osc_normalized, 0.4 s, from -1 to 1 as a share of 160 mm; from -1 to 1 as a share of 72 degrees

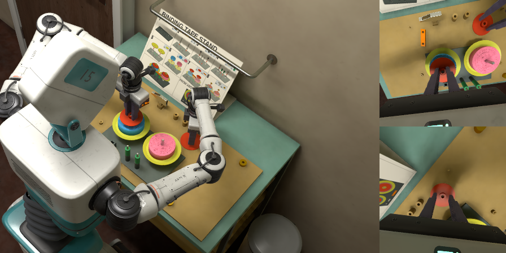R 559 -98 40, 0 0 -100, -82 -57 0, 39. L 418 96 136, 0 0 -100, 0 -100 0, 21. Base. Camera -330 -642 1574, 49 31 -82, 65 -75 11

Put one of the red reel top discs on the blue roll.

[0.000, 0.001, -0.067, 0.000, 0.000, 0.000, 0.39, 0.001, -0.001, -0.119, 0.000, 0.000, 0.000, 0.71, 0.000, 0.000, 0.000]
